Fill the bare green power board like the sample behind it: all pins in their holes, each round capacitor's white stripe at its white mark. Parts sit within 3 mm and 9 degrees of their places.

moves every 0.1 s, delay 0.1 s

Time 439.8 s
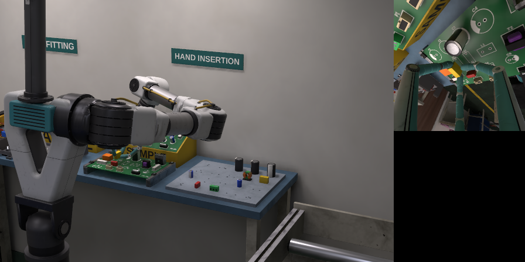C518 R429688767454588509492506400022t500477699i507504695m483512699e506631680

hold
hold
Rm513483494
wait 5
R498498499
R497500499500501500500m512482494
R497502499
R498504500
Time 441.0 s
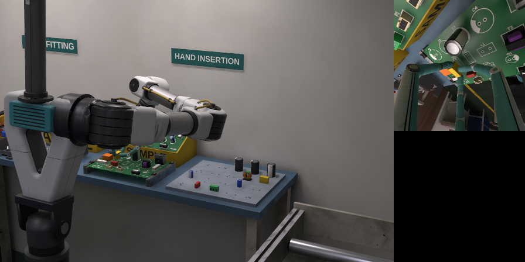C518 R429688767454588509492506400018t500478699i503501694m483513699e506631680

R498505500
R499504500
R499505499
R499505499
R499505499
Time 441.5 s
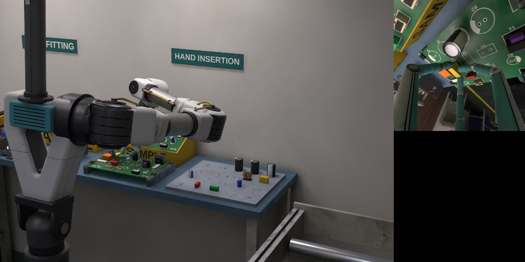C518 R429690767454588509491506401018t500478699i503501694m483513699e506632680

R498505500
R498505500
hold
R499502499t501514496m511482494
Rt501516495i496498498m515479492
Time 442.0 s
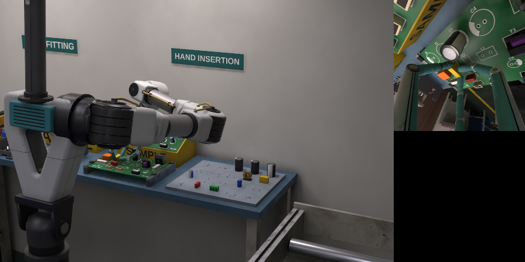C518 R429692767454588509491506401018t500478699i503501694m483513699e506633680

Rt501519494i493496497m519476490
Rt501522493i490495495m523474488
Rt501525492i490494495m526472486
Rt501528490i488493493m529470483
Rt501529490i487493493m531469482
